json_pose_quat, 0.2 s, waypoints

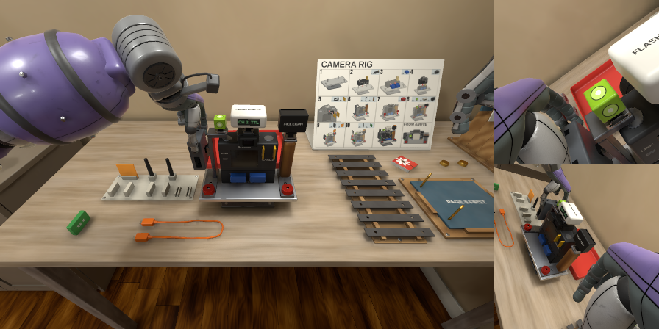R 387 -272 320, 0 0 -100, 76 64 0, 22, tips 15 21 124, 15 72 125, 6 43 74, -10 40 66. L 593 114 178, 0 0 -100, -100 1 0, 54, tips 15 -12 125, 24 -82 125, 6 -82 125, -11 -43 55. Base. Head 0 40. Camera 189 0 440, 77 0 -64, 0 -100 0
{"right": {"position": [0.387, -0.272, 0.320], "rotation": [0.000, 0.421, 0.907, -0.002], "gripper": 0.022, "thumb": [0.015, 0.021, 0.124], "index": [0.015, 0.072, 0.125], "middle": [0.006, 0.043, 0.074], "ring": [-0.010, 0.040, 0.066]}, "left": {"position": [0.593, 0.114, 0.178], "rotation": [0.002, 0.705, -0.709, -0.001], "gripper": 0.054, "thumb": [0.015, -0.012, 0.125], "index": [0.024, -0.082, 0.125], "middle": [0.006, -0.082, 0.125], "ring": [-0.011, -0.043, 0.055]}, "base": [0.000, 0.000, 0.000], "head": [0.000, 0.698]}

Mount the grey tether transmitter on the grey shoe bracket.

{"right": {"position": [0.388, -0.272, 0.320], "index": [0.016, 0.073, 0.125]}, "left": {"position": [0.593, 0.114, 0.179], "rotation": [0.003, 0.705, -0.710, -0.003], "gripper": 0.060, "thumb": [0.015, -0.009, 0.125], "index": [0.024, -0.085, 0.125], "middle": [0.006, -0.085, 0.126]}}
